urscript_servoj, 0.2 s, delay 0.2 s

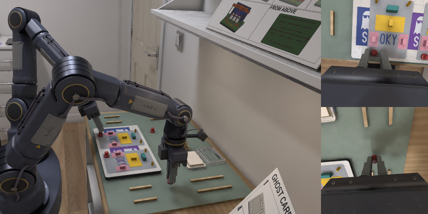R joints 0 28 0 86 -22 67 10, 507 -257 48, 0 0 -100, -1 -100 0, 12. L joints -34 4 4 131 -42 46 64, 338 101 63, 38 0 -93, -1 -100 -1, 25. Torso joints 421. Base. Camera 185 -1009 626, 31 87 -39, 95 -31 7
servoj([-0.0050, 0.4955, 0.0036, 1.4966, -0.3861, 1.1779, 0.1695]) # right
rq_move(226) # right
servoj([-0.5983, 0.0743, 0.0647, 2.2924, -0.7404, 0.8098, 1.1175]) # left
rq_move(196) # left
set_torso([0.421])
set_base([0.000, 0.000, 0.0000])

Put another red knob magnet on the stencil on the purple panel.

servoj([-0.1378, 0.3022, 0.0337, 1.7727, -0.3933, 1.1573, 0.3534]) # right
rq_move(235) # right
servoj([-0.4441, 0.2799, 0.0064, 1.9460, -0.5372, 0.9106, 0.7336]) # left
